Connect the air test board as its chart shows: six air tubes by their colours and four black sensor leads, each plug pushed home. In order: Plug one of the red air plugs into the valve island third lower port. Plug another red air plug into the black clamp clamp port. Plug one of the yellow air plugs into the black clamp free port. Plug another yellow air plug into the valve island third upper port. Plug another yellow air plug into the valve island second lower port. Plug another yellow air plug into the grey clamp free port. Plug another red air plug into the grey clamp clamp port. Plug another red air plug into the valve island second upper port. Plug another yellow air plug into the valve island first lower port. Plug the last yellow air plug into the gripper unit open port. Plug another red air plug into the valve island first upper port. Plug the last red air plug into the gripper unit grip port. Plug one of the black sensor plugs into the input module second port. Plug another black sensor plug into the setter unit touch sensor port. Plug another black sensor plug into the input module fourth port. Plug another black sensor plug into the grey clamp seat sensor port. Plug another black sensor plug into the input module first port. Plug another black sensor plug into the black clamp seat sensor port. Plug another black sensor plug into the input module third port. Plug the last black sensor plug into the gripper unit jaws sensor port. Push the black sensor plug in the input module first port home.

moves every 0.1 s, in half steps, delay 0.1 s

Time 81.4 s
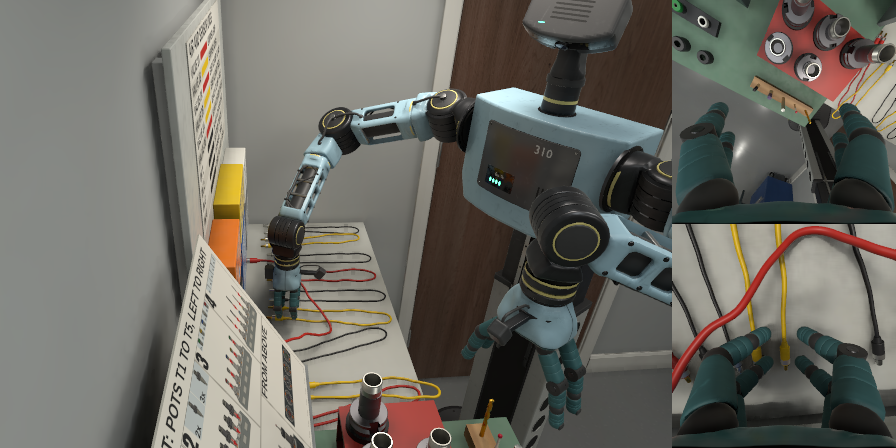C529 R482701494502600500498500400026t519479631i519521631m481520631r481480631e512604550 L567615364500600500440500580112t519566631i519434631m481434631r481566631e639585362

R502532501
R503520500
hold
hold
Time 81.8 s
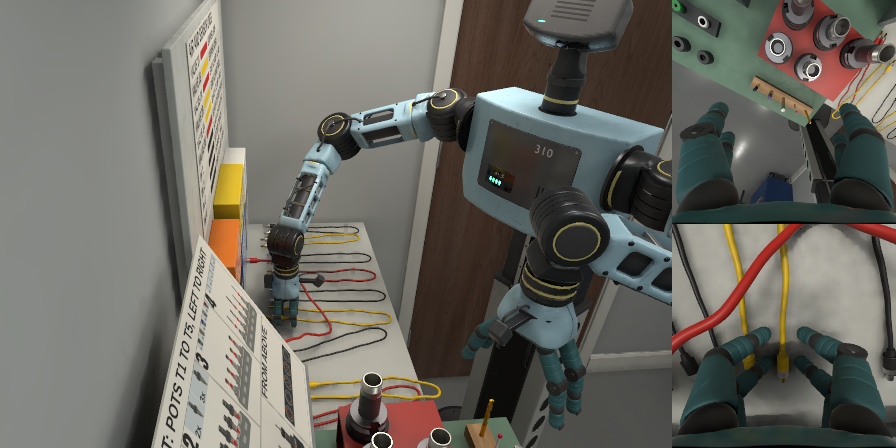C529 R482705494501600500500500400026t519479631i519521631m481520631r481479631e511605548 L567615364500600500440500580112t519566631i519434631m481434631r481566631e639585362

Ri500499500m500501501
hold
Rm500502501
Rt500505500i500495500m500496500r500510500
hold
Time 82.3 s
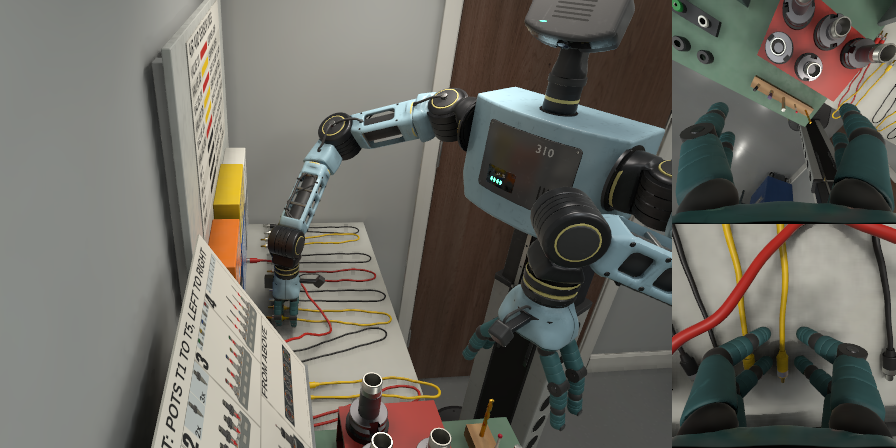C529 R482705494501600500500500400026t519479631i519521631m481519631r481479631e511605548 L567615364500600500440500580112t519566631i519434631m481434631r481566631e639585362

Rt500505500
Rt500505500i500495500m500495500r500506500
Rt500505500i500495500m500496500r500506500
Rt500505500i500495500m500496500
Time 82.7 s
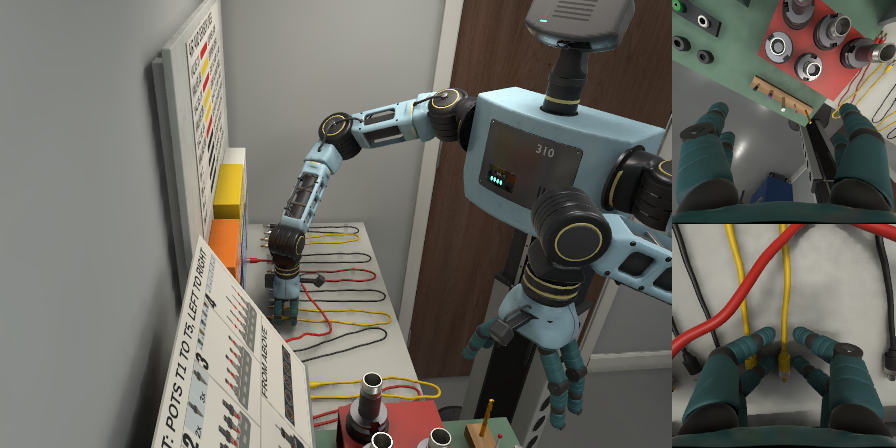C529 R482705495500600501500501400016t519484631i519517631m481516631r481482631e511605548 L567615364500600500440500580112t519566631i519434631m481434631r481566631e639585362

R503510500m500496500
R503506500i500497500
R503500500t500505500i500495500m500496500
R503494500t500505500i500495500m500496500r500504499
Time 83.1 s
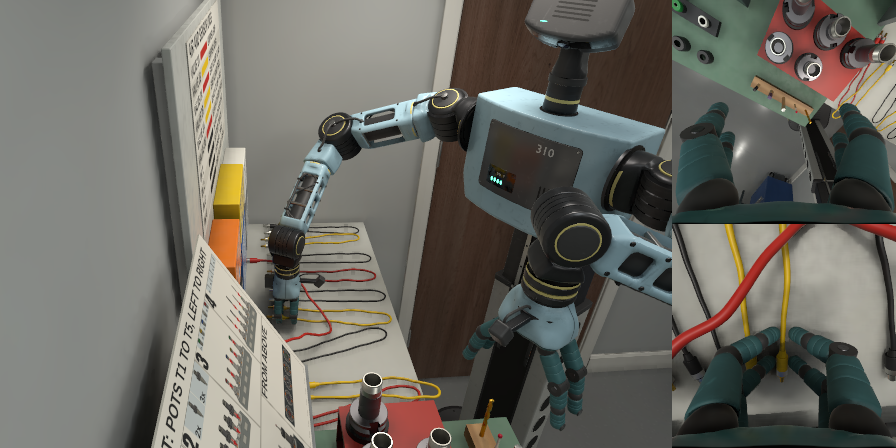C529 R482705495500600501500501400007t519489631i519512631m481512631r481482632e511605548 L567615364500600500440500580112t519566631i519434631m481434631r481566631e639585362

R503484500t500506500i500495500m500495500r500501499
R502470501t500506500i500494500m500501500
R503466503t500507499i500493499m500500499
R503476503t500503499i500492499
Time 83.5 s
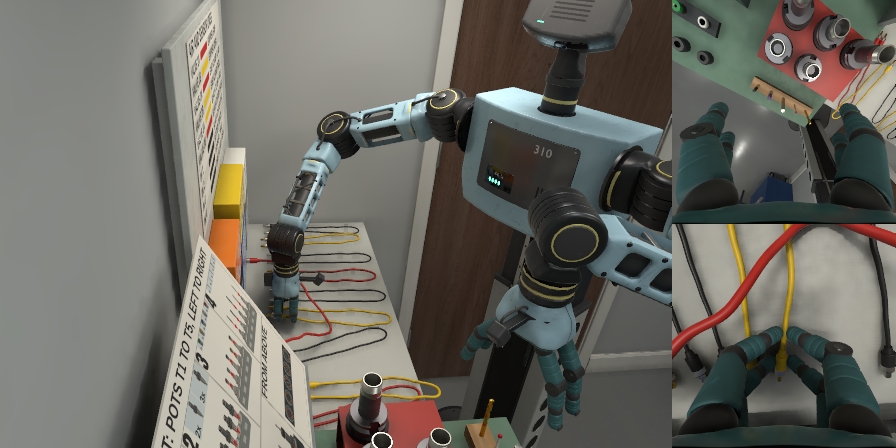C529 R482703494501600500500500400002t519492633i519510633m481511632r481483631e511603550 L567615364500600500440500580112t519566631i519434631m481434631r481566631e639585362

Rt500508496i500491496m500492497r500506498
Rt500512494i500484492m500484494r500514495
Rt500518491i500478487m500478490r500520492
R501498498t500518491i500477487m500479490r500520491
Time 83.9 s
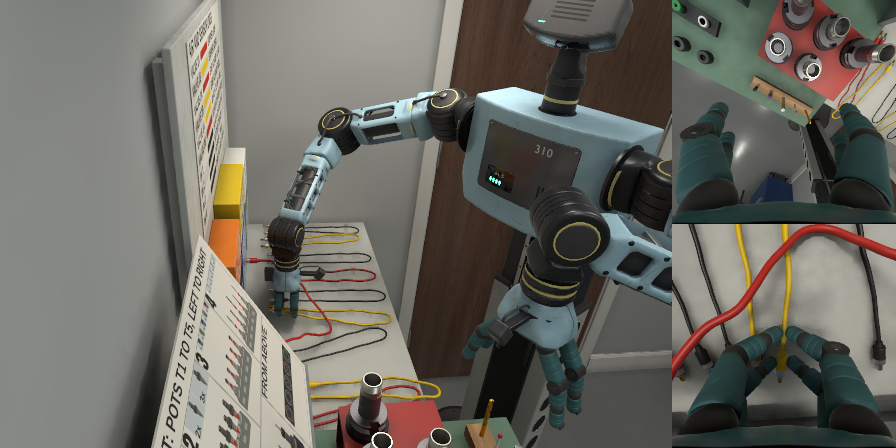C529 R482700495502600500500500400001t519492633i519509633m481509631r481484631e511602551 L567615364500600500440500580112t519566631i519434631m481434631r481566631e639585362

hold
hold
hold
R526480504t500523487i500470481m500472484r500527486
R549458505t500525485i500467478m500470481r500530483
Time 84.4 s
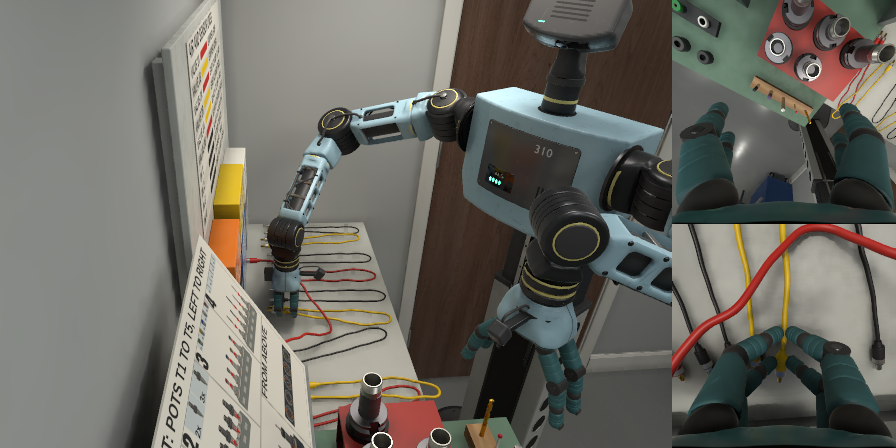C529 R482700494502600500500500400001t519492633i519509632m481509631r481485631e511602551 L567615364500600500440500580112t519566631i519434631m481434631r481566631e639585362

R558432500500498500500m500469481r500531483
R552414492500496500500i500467478
R541402472500492500500
R532402448500490500500
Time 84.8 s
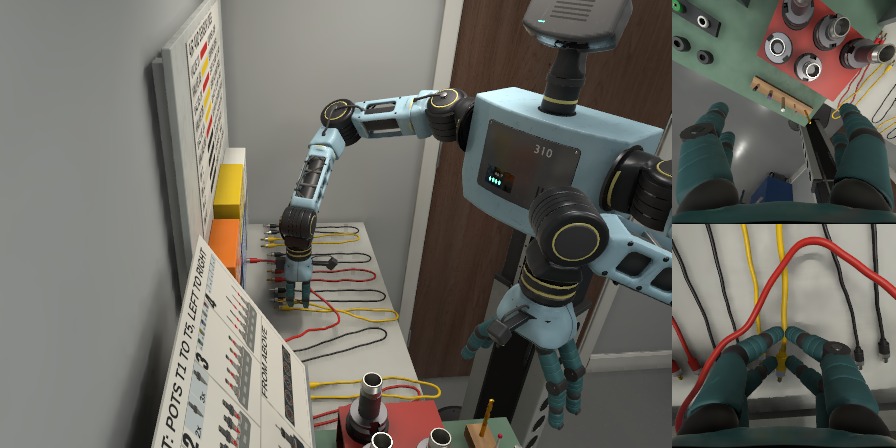C529 R490691494501600500501500400000t519493632i519509632m481508631r481485631e513598557 L567615364500600500440500580112t519566631i519434631m481434631r481566631e639585362

R525412420501484498500m500469480
R517424398500482500500
R509438383500480500500e464504413
R499454380499480502500e465504397
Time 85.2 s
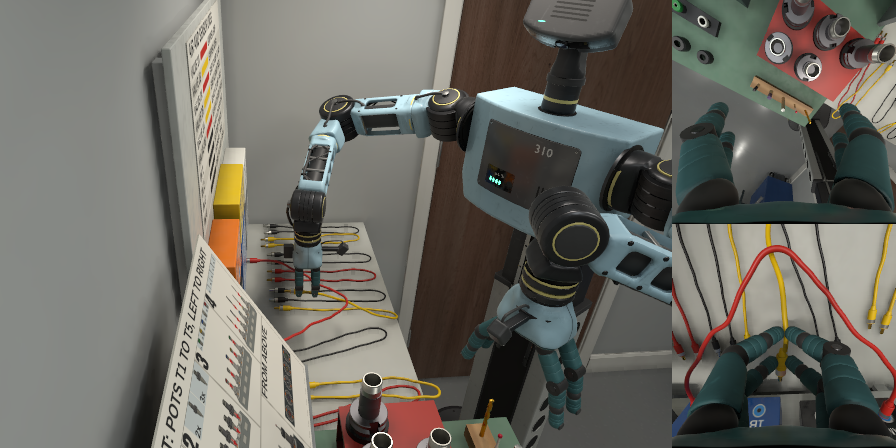C529 R495674480501600500511500401000t519493632i519509632m481508631r481486630e509596549 L567615364500600500440500580112t519566631i519434631m481434631r481566631e639585362

R483478389500482500500
R465502406499486502500
R453522429
R447534451499494502500
